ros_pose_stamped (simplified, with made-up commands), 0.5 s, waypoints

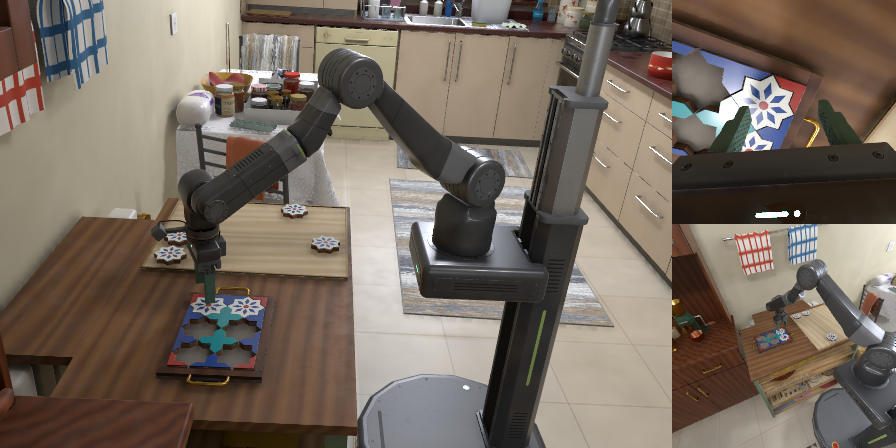R 655 238 52, 0 0 -100, 40 -92 0, 74. Base. Camera 425 1395 787, -3 -90 -44, -100 1 5
pose: {position: {x: 0.6554, y: 0.2380, z: 0.0520}, orientation: {x: 0.979, y: 0.203, z: -0.001, w: 0.002}}
gripper: {position: 0.0743}
base: {forward: 0.0000, left: 0.0000, turn_left: 0.000}

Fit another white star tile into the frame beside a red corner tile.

pose: {position: {x: 0.7246, y: 0.0680, z: 0.0643}, orientation: {x: 0.969, y: 0.245, z: 0.001, w: 0.001}}
gripper: {position: 0.0773}
